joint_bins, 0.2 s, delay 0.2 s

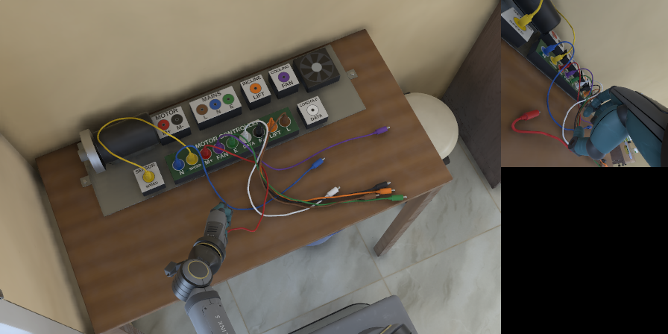R joints -103 65 -80 107 12 47 58, 448 173 97, 8 -39 -92, 84 -47 27, 10, tips 15 23 91, 15 56 91, 5 36 63. Torso joints 493. Base. Camera 90 265 1424, 32 -13 -94, -41 -91 -1

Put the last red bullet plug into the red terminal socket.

128 122 132 134 120 110 111 33 128 128 128 128 128 128 128 128 128 128 128 128 128
